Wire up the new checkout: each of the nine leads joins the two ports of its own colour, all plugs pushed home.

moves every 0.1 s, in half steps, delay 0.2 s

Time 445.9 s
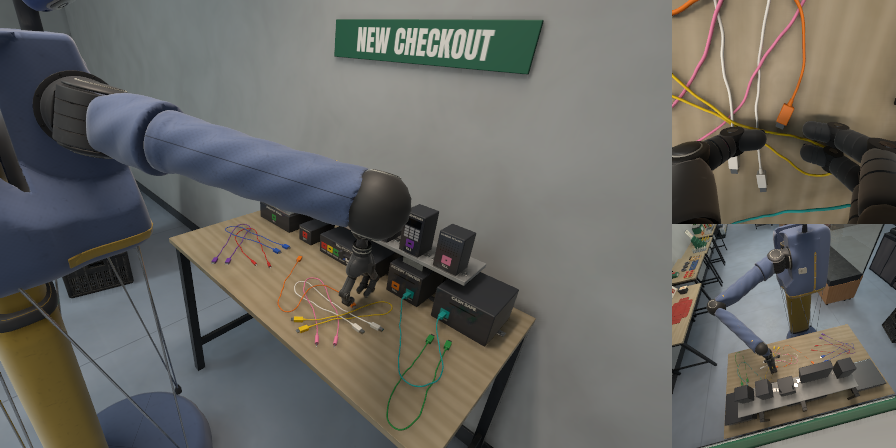C527 R530688486500600500574500567040t500468658i515531660m485531660e521559388

R498496501500512500500
R498496501
hold
hold
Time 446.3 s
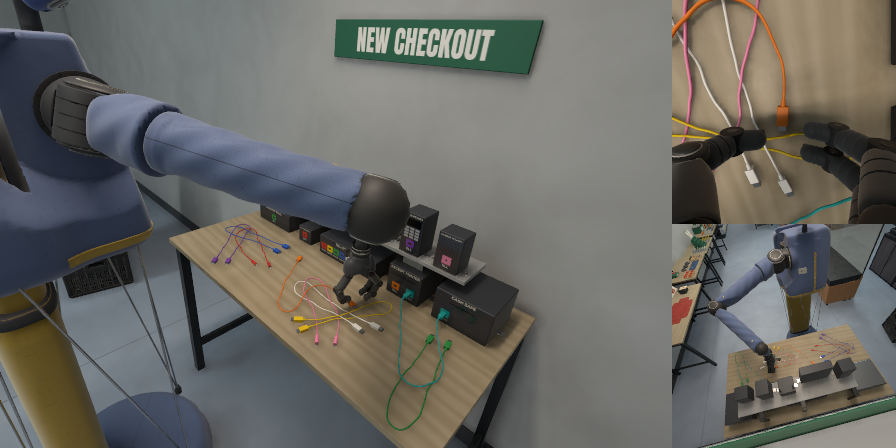C527 R530688486500600499588500548040t500468658i515531660m485531660e521560388

hold
R487506519502498499500t500508500i500492500m500492500
R477514537t500502500i500498500m500498500e508510535
R473518545500496500500t500508497i500493498m500493498
R477516539t500502500i500495500m500495500
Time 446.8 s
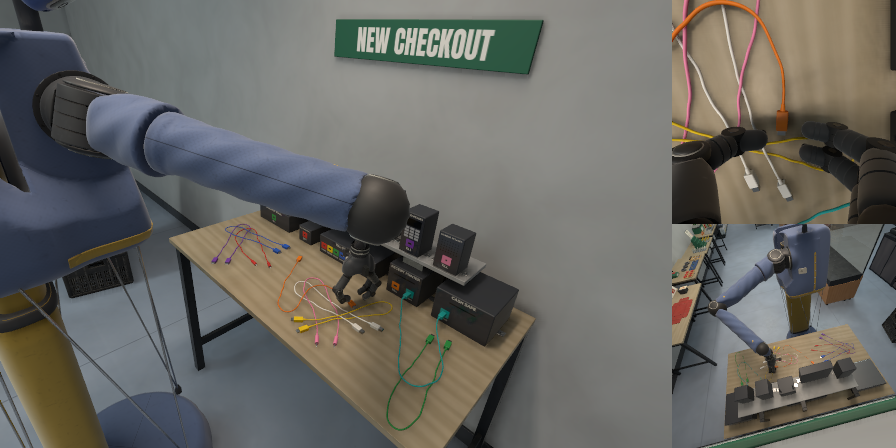C527 R528690490500600500587500549032t500472658i515526660m485527660e522561392

R483518525
R491518509t500501502i500496501m500496501
R496516501t500503501
R497514499
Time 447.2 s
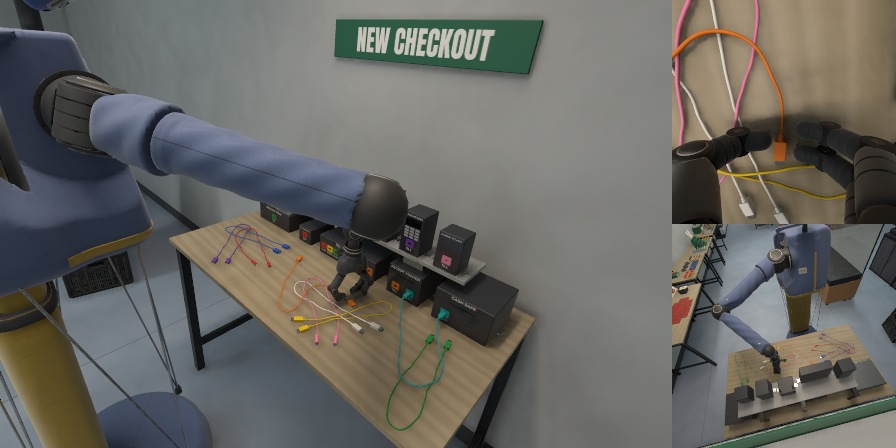C527 R524694496500600500586500550025t500475658i515522660m485522660e522564398

R497508499t500505497i500495498m500495498
R497504499t500511493i500490495m500489495
Rt500501499i500498499m500498499
Rt500498502i500504502m500504502
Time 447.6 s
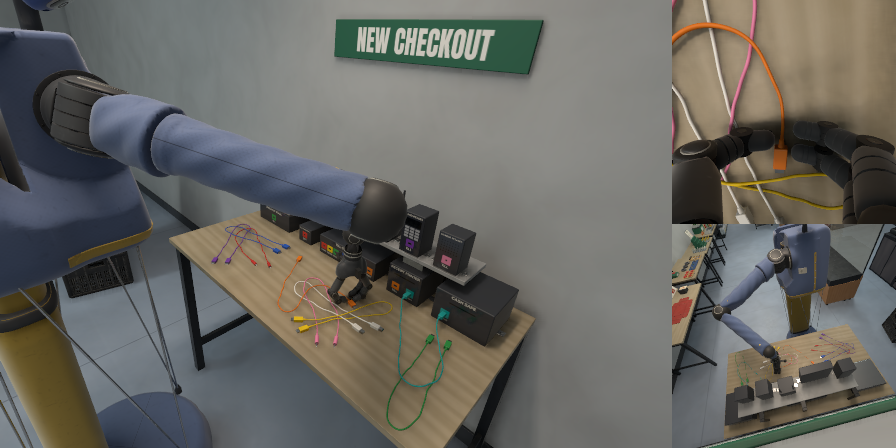C527 R524697496500600500586500550013t500481656i515516658m485517658e522565398

R498496501t500494504
Rt500497502i500504502
Rt500499501
hold
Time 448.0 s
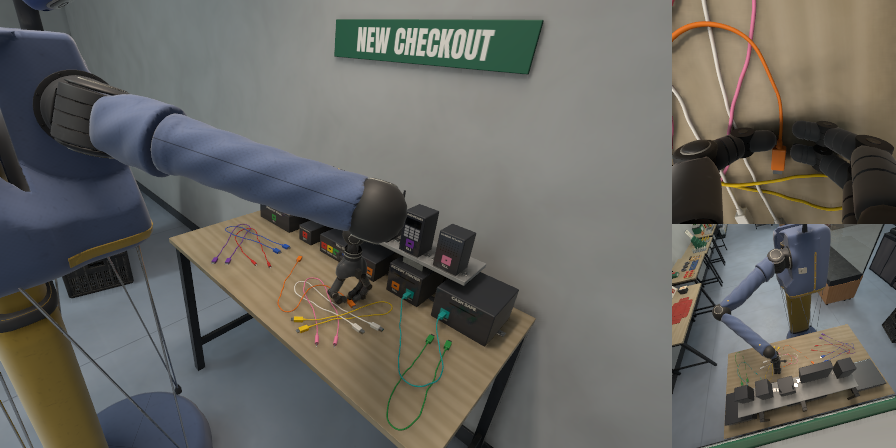C527 R525697496500600500586500550019t500478658i515520660m485520660e522565398

hold
R498500501
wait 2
R496500499t500505500i500495500m500495500
hold
Rt500505500
Rt500503500i500495500m500495500
Rt500503501
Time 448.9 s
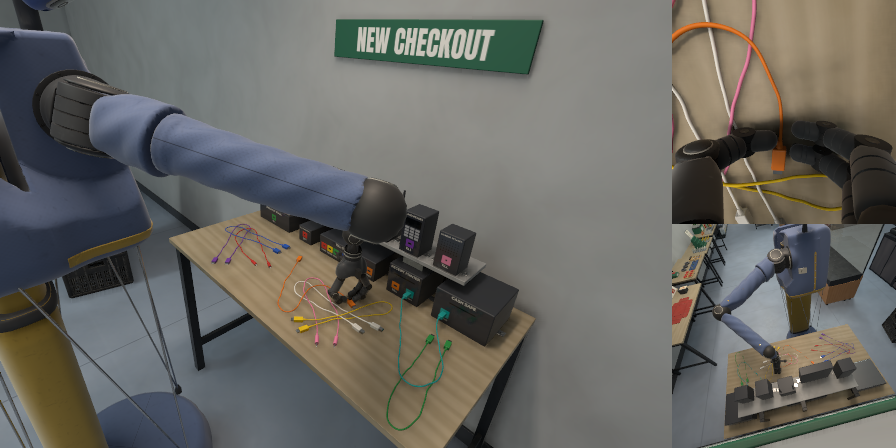C527 R524697496500600500586500550011t500482658i515516660m485516660e522565398

Ri500496501m500496501
Rt500498500i500496500m500501500
R497500499i500495500m500501500
Ri500495500
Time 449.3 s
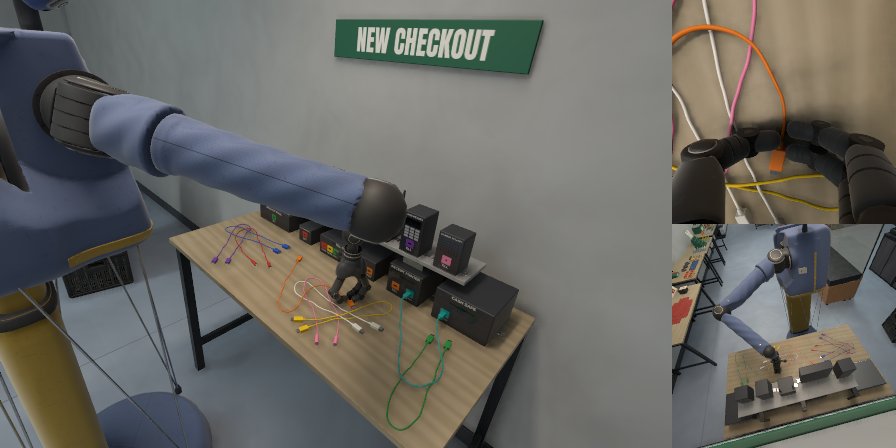C527 R524697496500600500586500550005t500485659i515512660m485513660e522565398

Ri500495500
Ri500496501
Rt500501500i500501500
Rt500503500i500500499m500499500
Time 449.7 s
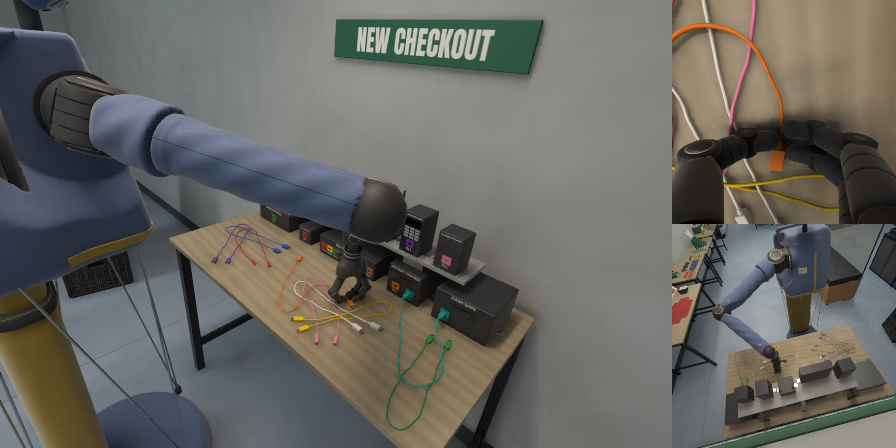C527 R524697496500600500586500550004t500483658i515506660m485514660e522565398

Rt500505499i500499499m500497499
R497494499t500505498i500497498m500496498
R497486499i500497499
R497478499t500504498i500497499m500496499
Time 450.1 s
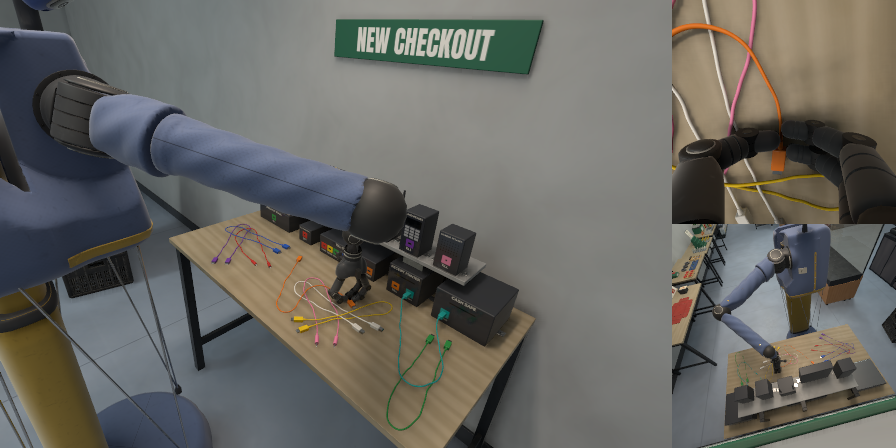C527 R524697496500600500586500550002t500485658i515506659m485513659e522565398

R496474499
R496474501
R496474501t500504498i500497499m500496499
R497482499
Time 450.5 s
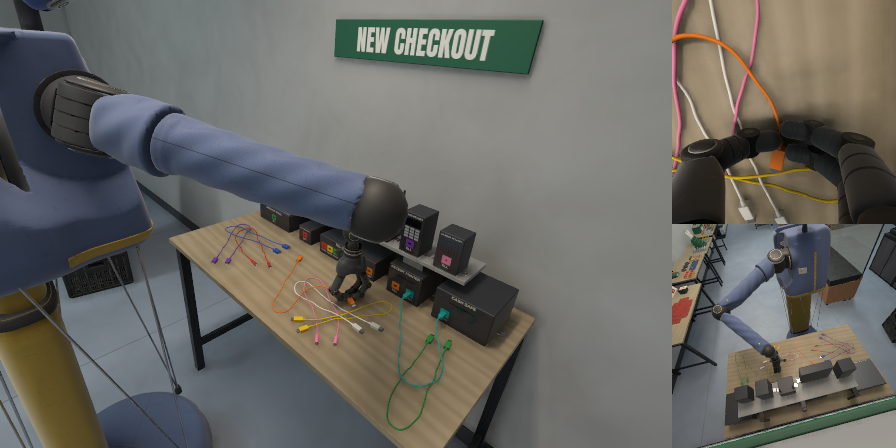C527 R524693496500600500586500550000t500486658i515505659m485512660e522563397

hold
R498498501t500505498
Rm500496498
R500494500500496500500
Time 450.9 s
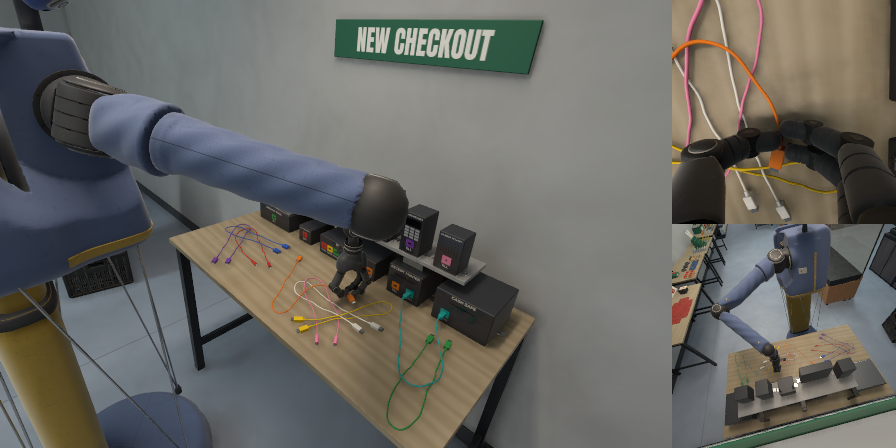C527 R524691496500600500586500550000t500486658i515504659m485512660e522563396

R509478495500476500500i500497498
R520462491500454500500e502474487
R529458486500434500500e501470485
R535464484500420500500e500478487
